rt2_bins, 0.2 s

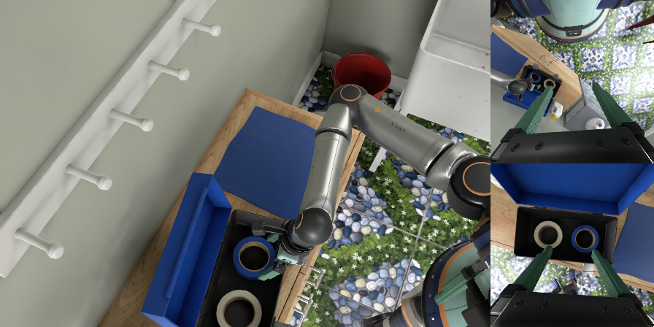R 412 -317 203, 29 -18 -94, -55 -84 -1, 80. L 284 -20 615, 0 0 -100, 0 100 0, 80. Camera 568 -1 1208, -16 -48 -86, -95 33 -1

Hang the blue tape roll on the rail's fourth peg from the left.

0 130 126 119 128 128 128 121 128 128 128 128 128 128 0
